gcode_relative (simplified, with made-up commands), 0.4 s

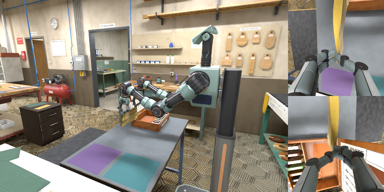R 647 -109 1015, 20 12 -97, 98 0 20, 0, tips 0 -2 142, 12 1 145, -12 7 146. L 647 109 1014, 21 -12 -97, -98 -1 -21, 0, tips 0 6 143, 12 -7 145, -12 -6 144. Base. Camera -36 1145 1458, 42 -88 -24, -90 -43 0

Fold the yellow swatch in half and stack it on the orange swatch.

T1 G91 G1 X-0.4 Y-1.4 Z0.1
T2 G91 G1 X-0.4 Y-1.4 Z0.4
M100 (base) -17.1 -115.2 0.0
